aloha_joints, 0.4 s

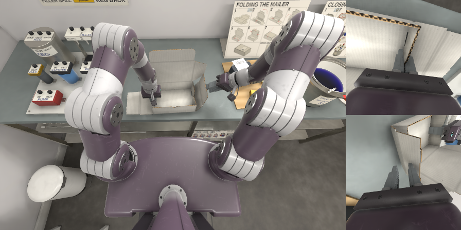R joints 23 35 14 113 65 47 -79, 430 -188 111, 20 64 -75, -3 77 64, 28. L joints -13 32 32 99 0 18 16, 411 107 16, 0 0 -100, -6 100 0, 6. Torso joints 689. Base. Head 0 66. Camera 2 -1 741, 40 0 -91, 0 -100 0
[-0.227, 0.557, 0.551, 1.721, 0.004, 0.306, 0.281, 0.07, 0.408, 0.602, 0.239, 1.964, 1.134, 0.820, -1.374, 0.30, 0.689, 0.000, 0.000, 0.000, -0.001, 1.152]

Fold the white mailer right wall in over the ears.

[-0.226, 0.557, 0.553, 1.720, 0.011, 0.302, 0.275, 0.00, 0.275, 0.603, 0.307, 1.977, 1.317, 0.755, -1.462, 0.44, 0.689, 0.000, 0.000, 0.000, -0.001, 1.152]
